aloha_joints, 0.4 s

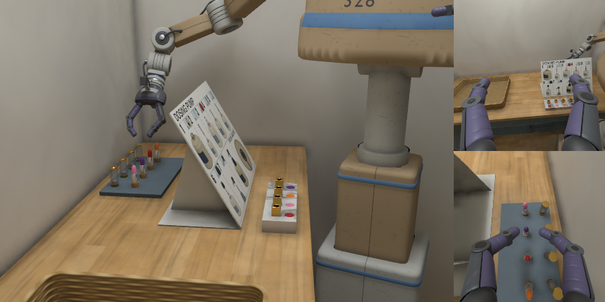R joints -53 46 51 68 -59 23 107, 153 -635 998, 67 16 -73, 23 -97 -1, 30, tips 0 -24 146, 0 23 146. L joints 9 62 -3 141 -38 14 163, 310 130 1329, 29 -95 -15, -96 -29 -3, 126, tips 0 75 146, 0 -74 147. Torso joints 719. Base. Camera 1201 169 1354, -85 -43 -30, -45 89 -1
[0.160, 1.075, -0.054, 2.457, -0.671, 0.243, 2.847, 1.00, 0.000, 0.075, 0.146, 0.000, -0.074, 0.147, -0.923, 0.800, 0.890, 1.186, -1.030, 0.399, 1.861, 0.24, 0.000, -0.024, 0.146, 0.000, 0.023, 0.146, 0.719, 0.000, 0.000, 0.000]

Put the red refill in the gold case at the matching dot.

[0.159, 1.075, -0.054, 2.457, -0.671, 0.243, 2.847, 1.00, 0.000, 0.075, 0.146, 0.000, -0.074, 0.147, -0.904, 0.760, 0.813, 1.047, -0.970, 0.429, 1.778, 0.24, 0.000, -0.024, 0.145, 0.000, 0.023, 0.146, 0.719, 0.000, 0.000, 0.000]
